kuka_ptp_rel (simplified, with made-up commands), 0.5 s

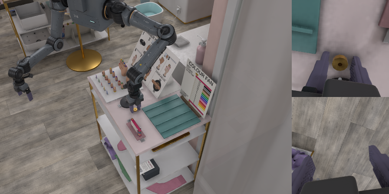R joints 16 1 4 76 -11 -92 8, 526 -261 697, 0 0 -100, 0 -100 0, 94. L joints 74 88 -104 106 -61 -9 166, 319 511 795, 0 0 -100, 86 -50 0, 38. Torso joints 477. Base. Camera 1297 1164 2097, -60 -36 -71, -51 86 0

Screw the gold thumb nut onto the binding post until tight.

L: GRIP(0.0)
